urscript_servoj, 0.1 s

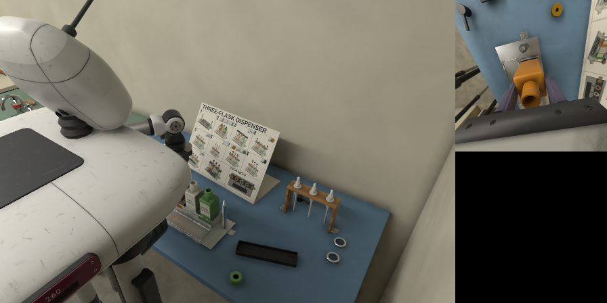R joints -95 99 80 127 76 93 57, 561 191 153, -1 1 -100, 100 0 -1, 51. Torso joints 628. Base. Camera -49 -482 852, 67 49 -56, 59 -81 -1
servoj([-1.6627, 1.7361, 1.3935, 2.2168, 1.3350, 1.6220, 1.0020])
rq_move(136)
set_torso([0.628])
set_base([0.000, 0.000, 0.0000])

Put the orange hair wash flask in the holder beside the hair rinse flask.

servoj([-1.6668, 1.7311, 1.3951, 2.2225, 1.3395, 1.6163, 1.0005])
rq_move(158)
set_base([0.000, 0.000, 0.0004])
